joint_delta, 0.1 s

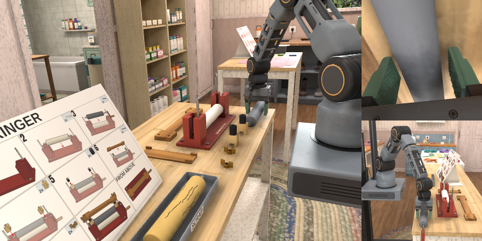R joints 51 40 104 0 36 -141, 346 -349 25, 0 0 -100, 100 -1 0, 62. Torso joints 480. Base. Camera 145 838 420, 40 -85 -34, -91 -40 -6

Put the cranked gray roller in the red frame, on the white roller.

R500500500500499500460
